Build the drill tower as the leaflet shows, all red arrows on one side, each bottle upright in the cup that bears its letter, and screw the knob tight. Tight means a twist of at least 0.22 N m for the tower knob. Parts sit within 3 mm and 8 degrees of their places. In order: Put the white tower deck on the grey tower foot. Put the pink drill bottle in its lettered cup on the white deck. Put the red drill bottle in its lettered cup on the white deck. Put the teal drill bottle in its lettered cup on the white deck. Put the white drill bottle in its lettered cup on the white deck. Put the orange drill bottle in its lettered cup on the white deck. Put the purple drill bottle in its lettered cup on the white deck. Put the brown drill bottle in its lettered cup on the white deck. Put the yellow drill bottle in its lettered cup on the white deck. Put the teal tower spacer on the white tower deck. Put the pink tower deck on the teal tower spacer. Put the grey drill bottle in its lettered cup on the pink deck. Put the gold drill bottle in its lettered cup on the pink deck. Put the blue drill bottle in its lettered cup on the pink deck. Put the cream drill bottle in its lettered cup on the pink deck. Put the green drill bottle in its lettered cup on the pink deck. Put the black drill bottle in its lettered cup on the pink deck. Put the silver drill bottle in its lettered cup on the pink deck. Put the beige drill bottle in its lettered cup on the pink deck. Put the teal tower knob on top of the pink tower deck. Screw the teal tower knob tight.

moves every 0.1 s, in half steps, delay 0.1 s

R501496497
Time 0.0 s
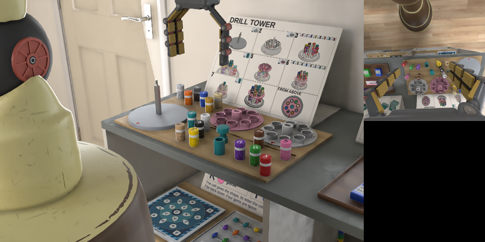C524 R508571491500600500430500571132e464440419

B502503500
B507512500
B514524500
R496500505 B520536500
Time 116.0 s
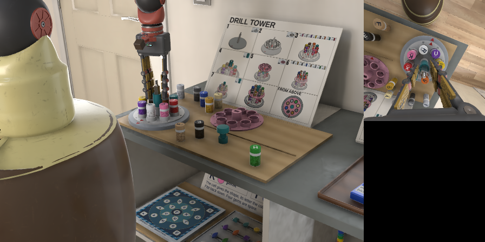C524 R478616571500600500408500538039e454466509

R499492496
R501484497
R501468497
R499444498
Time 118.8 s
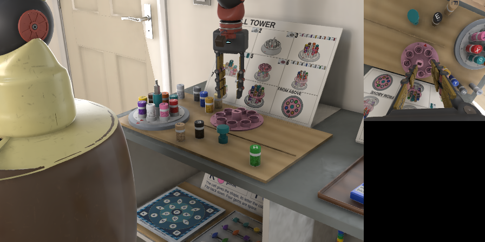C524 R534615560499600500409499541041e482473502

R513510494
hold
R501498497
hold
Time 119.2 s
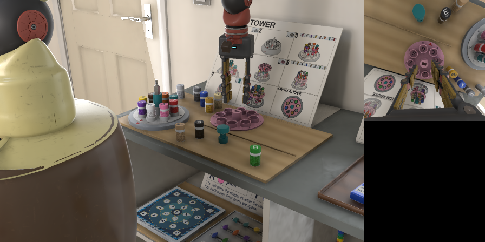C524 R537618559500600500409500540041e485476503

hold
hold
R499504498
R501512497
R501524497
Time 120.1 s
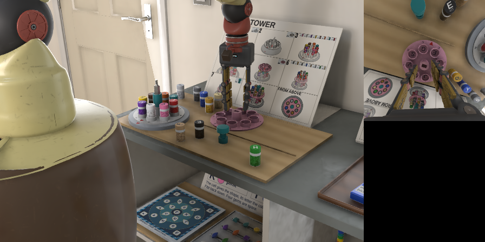C524 R537626560500600500409500540041e488482505

R498510497
R498502497
hold
R501498497500500500480
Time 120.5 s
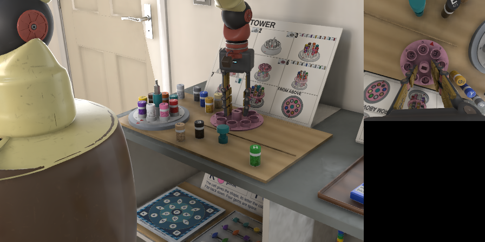C524 R537628560500600500409500540041e488483506

hold
hold
hold
hold
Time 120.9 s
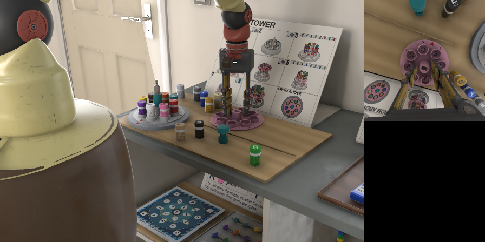C524 R537628560500600500409500540039e488483506

hold
hold
hold
hold
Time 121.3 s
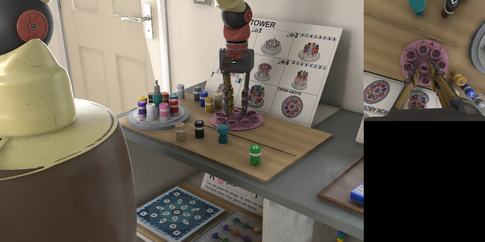C524 R537628560500600500409500540029e488483506

hold
R499490498
R499480498
R501458497
R499438496
R501418497
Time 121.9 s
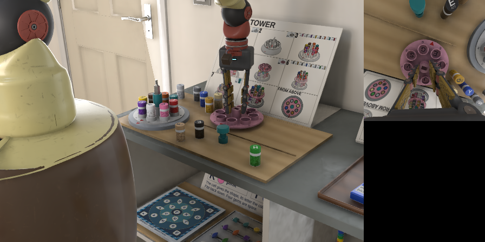C524 R537625560500600500409500540029e487481505

R499410498
R491406501
R481408503
R458416506
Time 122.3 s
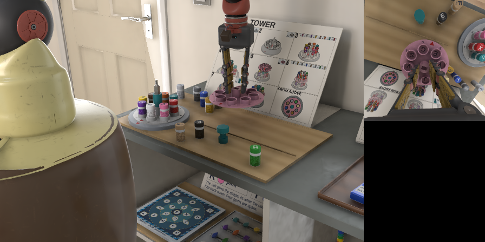C524 R536606560501600500409500540029e481468499

R437428511
R412448513
R399468518
R390486519
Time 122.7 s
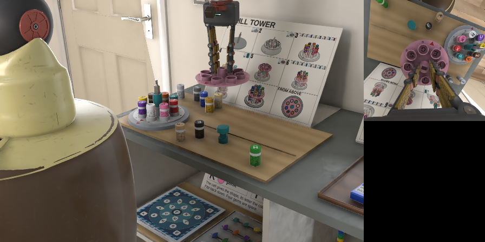C524 R524594562501600500409501541029e472460496

R388494520
R387498519
R389496517
R396496517
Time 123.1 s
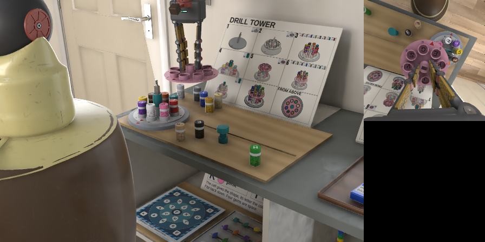C524 R501593567501600500409501541029e461456497

R405496513
R426498512
R448502506
R473502504
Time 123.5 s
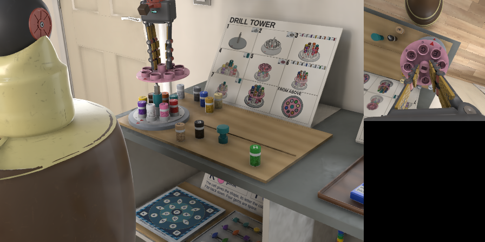C524 R481593570501600500409501540029e451454498

R488500501
hold
R498496497
hold
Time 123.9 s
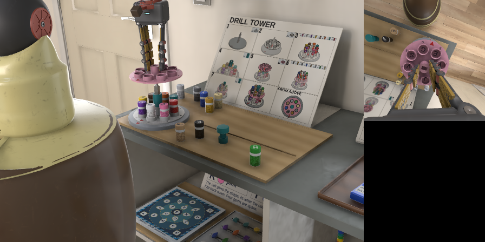C524 R478594571500600500409500540029e450454498

hold
hold
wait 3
R501500497
R501506497
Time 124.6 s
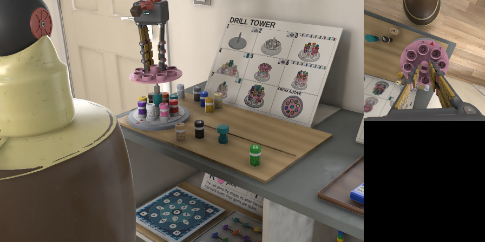C524 R478594571500600500409500540029e450454498

R501512497
R501516497
R501518497
R501518497
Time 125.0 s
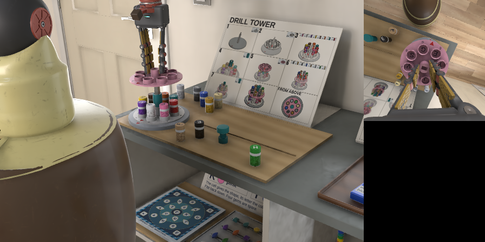C524 R478597571500600500409500540029e451455500

R501516497502498499500
R501514497
R499510496
R501504497
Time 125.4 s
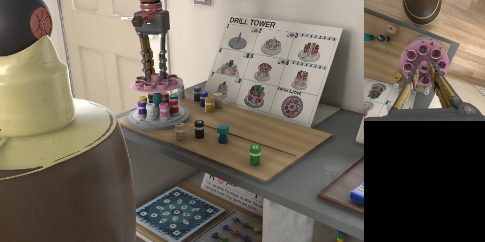C524 R478601571500600500408500540029e451457502

R501500497
hold
hold
hold
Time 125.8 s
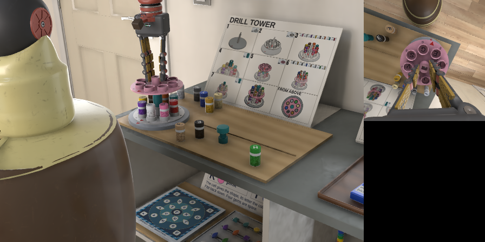C524 R478602571500600500408500540029e452458502

R501502497
R501512497
R501520497
R499522498
R499516498
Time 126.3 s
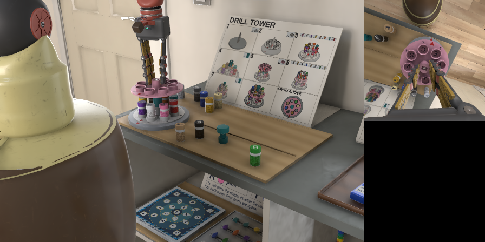C524 R478605571500600500408500540029e452460504

R501510497
hold
R501498497
hold
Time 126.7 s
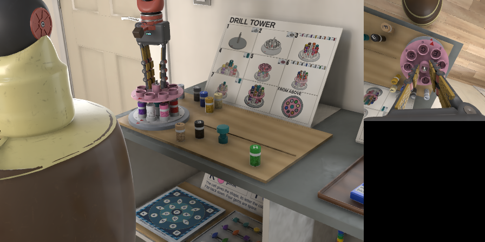C524 R478608571500600500408500540029e453461505

hold
R501498497500500500515
R501498497500500500511
hold
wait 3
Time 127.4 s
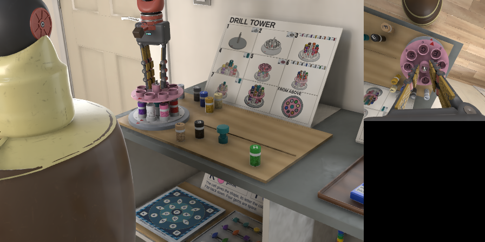C524 R478608571500600500408500540031e453461505

hold
hold
R499494496
R501490497
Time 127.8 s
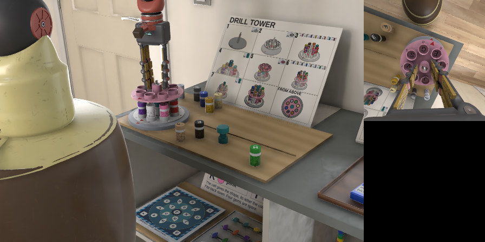C524 R478608571500600500408500540040e453461505

R501480497
R499466498
R499456498
R501452497
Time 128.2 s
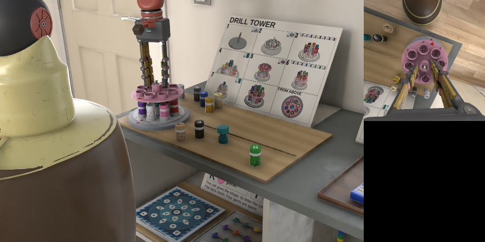C524 R478604571500600500408500540040e452458503

R501460497
R501474497
R501486497
hold
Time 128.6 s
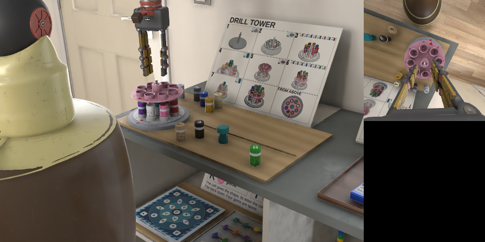C524 R478598571500600500408500540040e451456500

hold
hold
R503496501
R507496507500500500496
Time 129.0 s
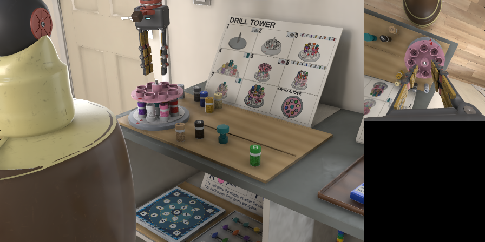C524 R478597571500600500408500540040e451456500

R522496521500502500500
R537498537
R554500555500502500506
R566506569500504500500
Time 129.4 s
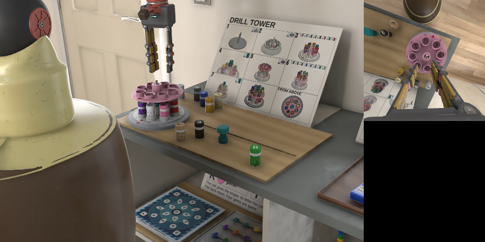C524 R483597578500600500409500541036e453458503

R573520579
R575538579502504499500
R572558577
R566570569503504498500
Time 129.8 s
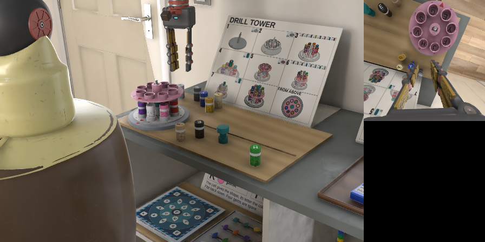C524 R499603594500600499410500543036e462471515

R550570553
R536556536
R521534520
R509512506
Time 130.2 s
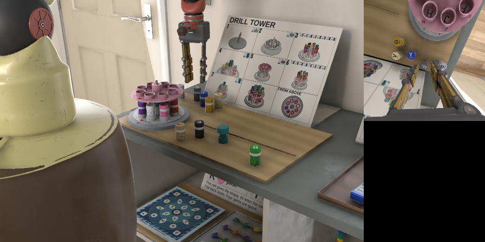C524 R509617605500600499410500544036e470488525

R500500500
R499496498
hold
hold
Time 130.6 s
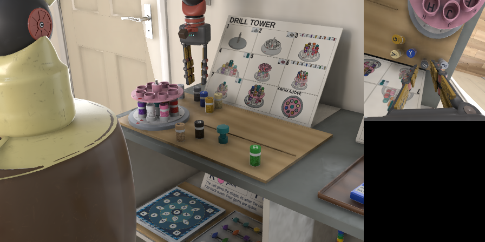C524 R509618606500600500410500544036e470490526

hold
R499504496
R499514496
R499526496
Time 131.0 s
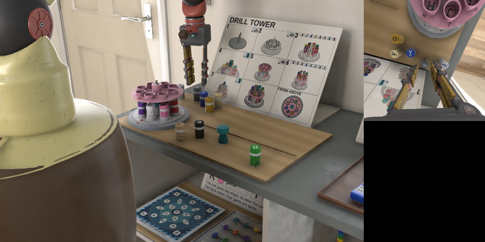C524 R509619606501600500410500544036e470491527

R501530497
R499526496
R501514497
R501502497
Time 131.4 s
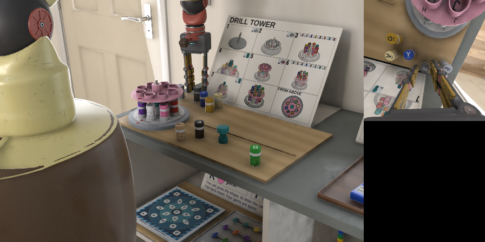C524 R509625606500600500410500544036e471495528

R499498496
R499496496501502502481
hold
R499496498500500500500
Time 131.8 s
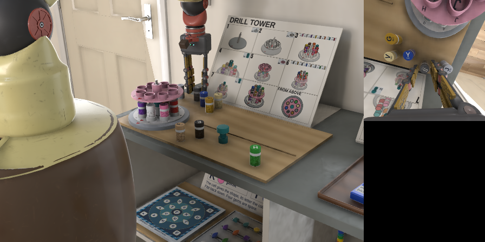C524 R509625606500600500411500545036e471495528

hold
hold
hold
hold
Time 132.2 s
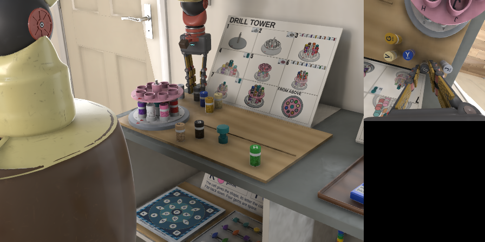C524 R509625606500600500411500545025e471495528

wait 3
R501488497
R499476496
R496450491
R492428481
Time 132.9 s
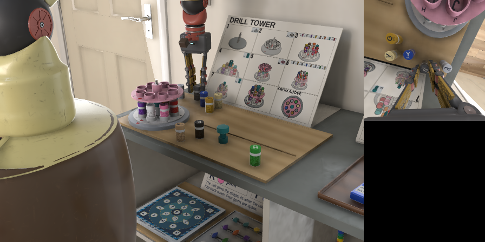C524 R509624606500600500411500545025e471494528

R481408465
R468400442
R454398418498502501500
R444402400
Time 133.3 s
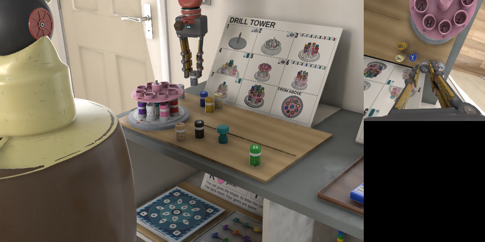C524 R505608599501600501411500545025e467479520

R440416391
R439434389
R440464391497502502500
R444484400
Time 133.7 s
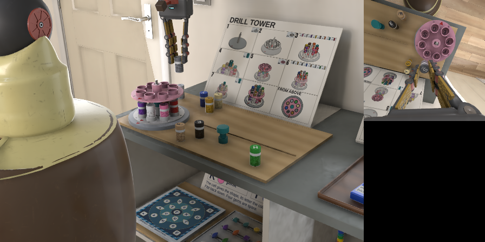C524 R494591578501600501411500545025e457458502

R454496418
R466496439
R481496465
R490498482
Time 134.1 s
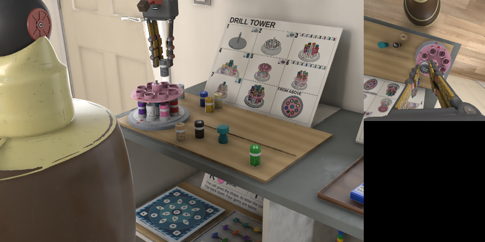C524 R484589561500600501411500546025e451450490

R497498492
hold
hold
hold
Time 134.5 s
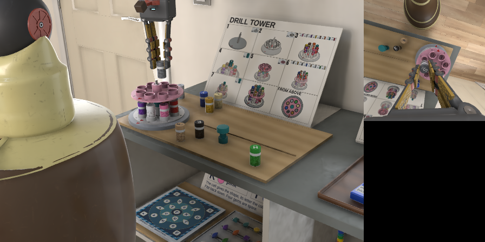C524 R483589559500600500411500546025e451449489

hold
hold
R499506498
R499516498
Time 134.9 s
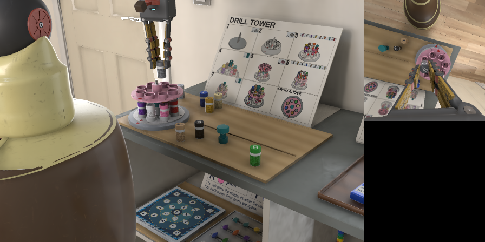C524 R483589559500600500411500546025e451449489

R499532498
R500544500
R501548497
R501540497
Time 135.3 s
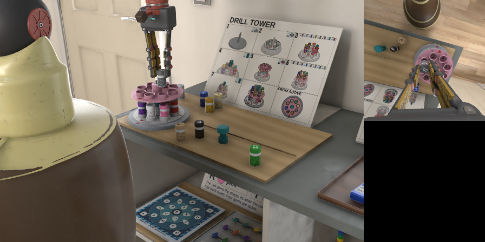C524 R483597560500600500411500546025e452452493

R499530496
R499520496
R499512496
R499508498
